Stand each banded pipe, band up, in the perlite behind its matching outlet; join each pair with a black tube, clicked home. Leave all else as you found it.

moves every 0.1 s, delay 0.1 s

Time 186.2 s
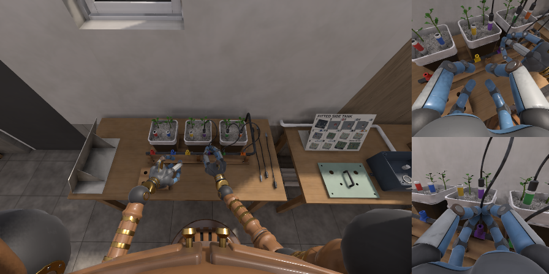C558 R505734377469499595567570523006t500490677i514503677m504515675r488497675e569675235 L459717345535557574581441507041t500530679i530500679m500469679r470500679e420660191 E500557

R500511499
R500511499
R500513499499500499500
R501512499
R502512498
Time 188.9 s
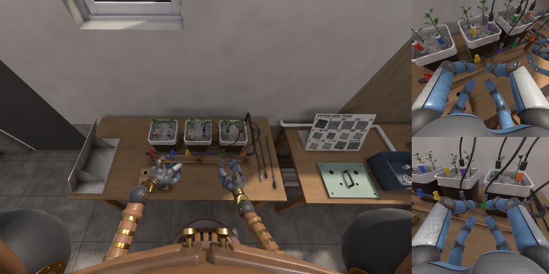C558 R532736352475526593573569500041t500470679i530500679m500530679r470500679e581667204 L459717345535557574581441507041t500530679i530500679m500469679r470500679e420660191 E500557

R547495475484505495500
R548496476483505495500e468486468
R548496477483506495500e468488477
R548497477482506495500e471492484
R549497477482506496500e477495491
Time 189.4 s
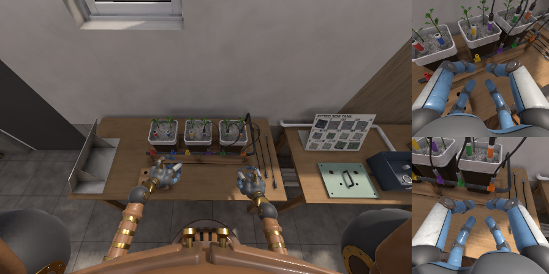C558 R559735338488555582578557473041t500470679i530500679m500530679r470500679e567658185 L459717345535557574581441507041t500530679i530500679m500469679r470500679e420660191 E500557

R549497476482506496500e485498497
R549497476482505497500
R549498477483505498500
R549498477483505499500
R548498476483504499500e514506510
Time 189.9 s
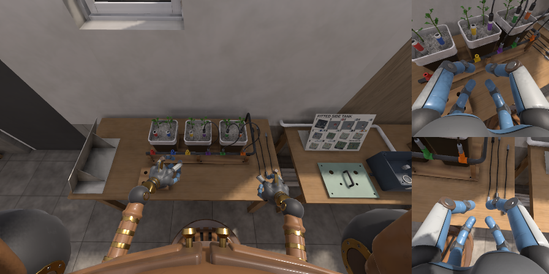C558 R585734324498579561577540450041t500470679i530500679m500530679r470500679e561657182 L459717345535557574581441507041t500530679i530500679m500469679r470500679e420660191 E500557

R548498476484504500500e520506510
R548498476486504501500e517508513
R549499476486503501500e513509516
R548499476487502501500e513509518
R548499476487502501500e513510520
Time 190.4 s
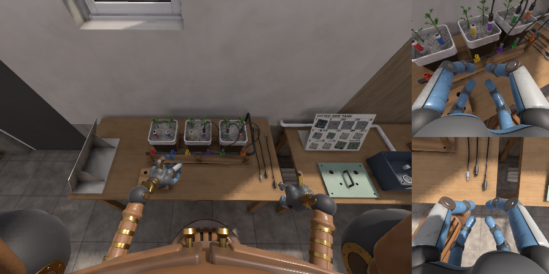C558 R611733309499593537573526437041t500470679i530500679m500530679r470500679e568660188 L459717345535557574581441507041t500530679i530500679m500469679r470500679e420660191 E500557

R548499475487503501500e513511522
R548499476488503501500e514511524
R547499476488502500500e515510526
R544499478488502499500e516510527
R540500481488502499500e515509526
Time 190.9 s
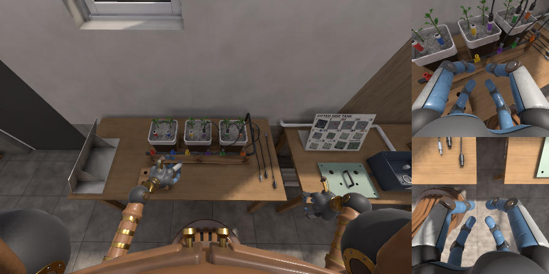C558 R637732294498599516570513430041t500470679i530500679m500530679r470500679e575665198 L459717345535557574581441507041t500530679i530500679m500469679r470500679e420660191 E500557

R528500488491502499500e512506521
R515500495494502498500
R506500499497501498500
hold
hold
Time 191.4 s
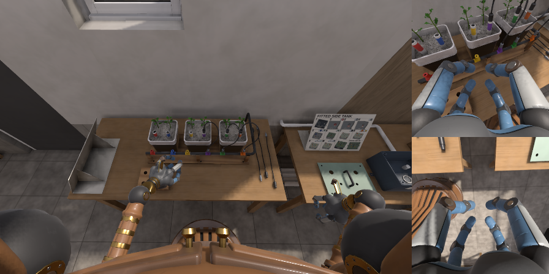C558 R648732288499600504568504427041t500470679i530500679m500530679r470500679e580668207 L459717345535557574581441507041t500530679i530500679m500469679r470500679e419660191 E500557

hold
hold
hold
R499500501
hold
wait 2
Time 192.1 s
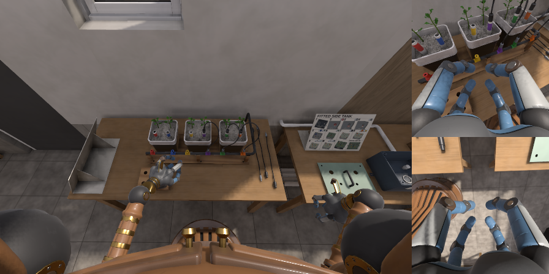C558 R648733289500600504568503427041t500470679i530500679m500530679r470500679e580668207 L459717345535557574581441507041t500530679i530500679m500469679r470500679e420660191 E500557

B500504500
B500516500
B500531500
B500544499
B499552499
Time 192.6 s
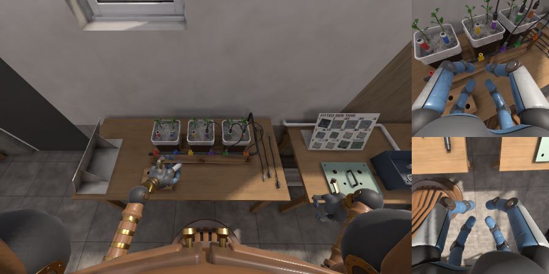C558 R645733289499600504568504427041t500470679i530500679m500530679r470500679e579668207 L456717345535557574581442507041t500530679i530500679m500469679r470500679e419660191 E500557

B499553500
B500547500
B500536500
B500521500
hold
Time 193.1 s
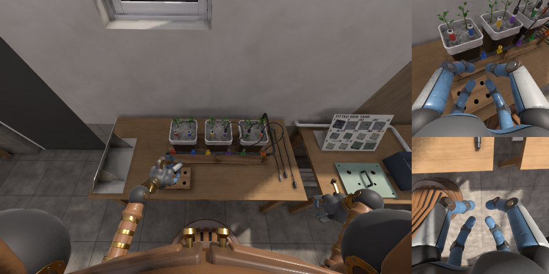C558 R649732289501600504568503427041t500470679i530500679m500530679r470500679e584668207 L460718345536557574580441506041t500530679i530500679m500469679r470500679e424660191 E500557

hold
hold
hold
hold
hold
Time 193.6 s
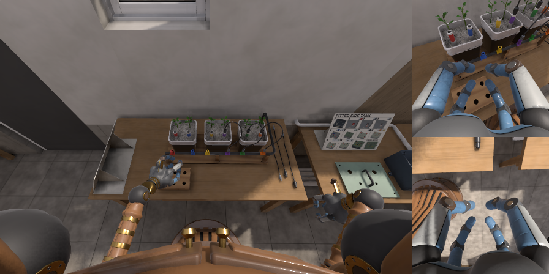C558 R647733289500600504568503427041t500470679i530500679m500530679r470500679e579668207 L458717345535557574581442507041t500530679i530500679m500469679r470500679e418660191 E500557

hold
hold
hold
hold
R498510520500504498500
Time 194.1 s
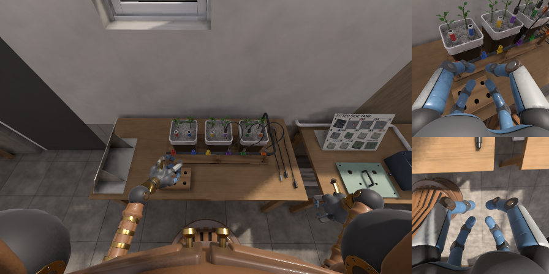C558 R648733289500600504568503427041t500470679i530500679m500530679r470500679e580668207 L459717345535557574581441507041t500530679i530500679m500469679r470500679e419660191 E500557

R496519541501509496500
R493522551501513494500e492512537
R493522551501515493500e491510537
R494523551501512495500e488510546
R498523548501507498500e486509555
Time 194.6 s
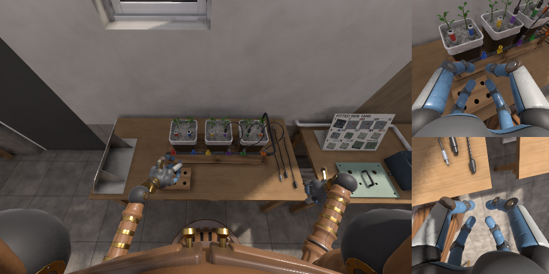C558 R646743311508600505553499415041t500470679i530500679m500530679r470500679e576673223 L459717345535557574581441507041t500530679i530500679m500469679r470500679e420660191 E500557

R501520540500500501500e486506556
R502518532500495502500
R502517529500492503500
R504519529500490503500e486494562
R506523530499488502500
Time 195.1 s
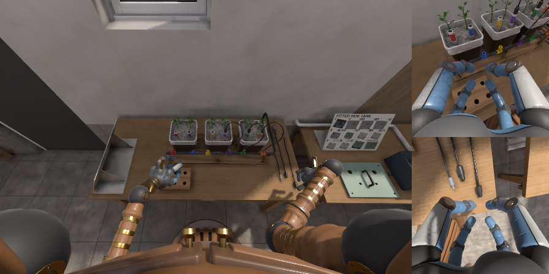C558 R646754330503600505557502418041t500470679i530500679m500530679r470500679e567675255 L459717345535557574581441507041t500530679i530500679m500469679r470500679e420660191 E500557

R507525526499488501500
R503524519500492501500
R502518508500496500500
R501508502
hold
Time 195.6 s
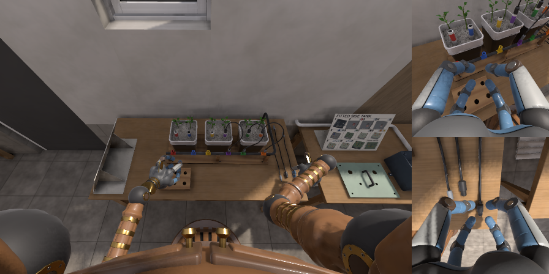C558 R648767340499600503568503427041t500470679i530500679m500530679r470500679e567670278 L459718344535557574581441507041t500530679i530500679m500469679r470500679e419660190 E500557

hold
hold
hold
hold
R499499498
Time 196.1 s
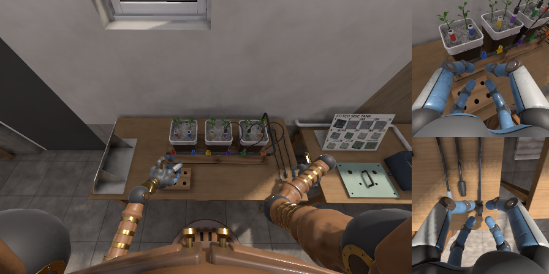C558 R649767340500600504568503427041t500470679i530500679m500530679r470500679e567670278 L459718344535557574581441507041t500530679i530500679m500469679r470500679e420660190 E500557

hold
hold
hold
R499507499
R499514499
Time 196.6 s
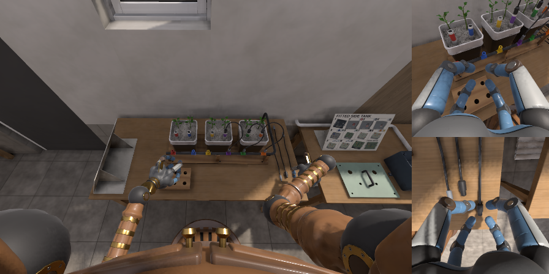C558 R649767340500600504568503427041t500470679i530500679m500530679r470500679e567671278 L459718344535557574581441507041t500530679i530500679m500469679r470500679e420660190 E500557

R500516499501500499500
R499516500
R499516499
R500513499
R499509499
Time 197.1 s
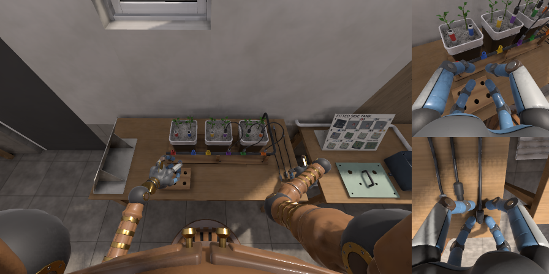C558 R648776340500600504568503427041t500470679i530500679m500530679r470500679e569670280 L459718344535557574581441507041t500530679i530500679m500469679r470500679e420660190 E500557

R499505499
R499503499
hold
hold
Rt500502500i497500500m499498500r502500500 Lt500498500i498500500m500503500r502500500
Rt500505500i495500500m499496500r504500500 Lt500496499i494500498m500506498r507500498
